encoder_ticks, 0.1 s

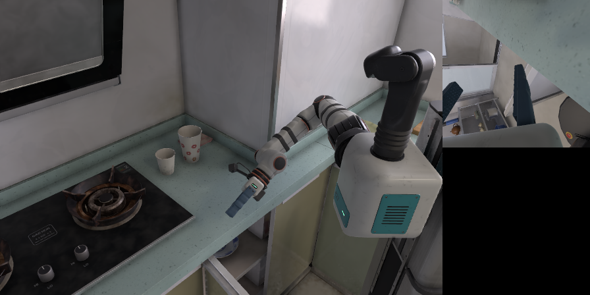R joints -35 82 123 -94 8 30, 386 -151 864, 65 54 -53, 4 -72 -69, 96. Torso joints 703. Camera 394 638 1620, 2 -83 -55, -100 -2 -1
1653,2978,3445,975,2139,2394,96,703

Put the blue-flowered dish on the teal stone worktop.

1544,2899,3474,952,2025,2373,96,703
